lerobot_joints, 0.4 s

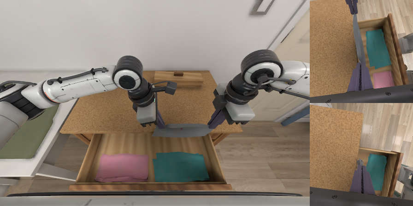R joints 84 59 -83 126 -91 94 -24, 362 -231 905, 0 0 -100, -100 0 0, 2. L joints 73 24 -74 115 80 -85 -1, 361 -27 906, 0 -33 -94, -100 -1 0, 3. Torso joints 334. Base. Head 0 50. Camera 147 0 1299, 64 0 -77, 0 -100 0
{"right_j1.pos": 84.3, "right_j2.pos": 59.4, "right_j3.pos": -82.6, "right_j4.pos": 126.2, "right_j5.pos": -90.8, "right_j6.pos": 93.7, "right_j7.pos": -23.6, "right_grip.pos": 2, "left_j1.pos": 73.4, "left_j2.pos": 24.0, "left_j3.pos": -74.4, "left_j4.pos": 115.4, "left_j5.pos": 80.1, "left_j6.pos": -84.8, "left_j7.pos": -1.5, "left_grip.pos": 2, "t1.pos": 334.3, "forward.pos": 0.0, "left.pos": 0.0, "turn_left.pos": 0.0, "pan.pos": 0.0, "tilt.pos": 50.1}

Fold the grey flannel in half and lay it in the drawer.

{"right_j1.pos": 79.7, "right_j2.pos": 59.3, "right_j3.pos": -85.1, "right_j4.pos": 126.3, "right_j5.pos": -96.6, "right_j6.pos": 89.8, "right_j7.pos": -23.4, "right_grip.pos": 0, "left_j1.pos": 69.9, "left_j2.pos": 24.3, "left_j3.pos": -77.7, "left_j4.pos": 114.9, "left_j5.pos": 75.3, "left_j6.pos": -82.3, "left_j7.pos": -2.4, "left_grip.pos": 0, "t1.pos": 334.3, "forward.pos": 0.0, "left.pos": 0.0, "turn_left.pos": 0.0, "pan.pos": 0.1, "tilt.pos": 50.0}
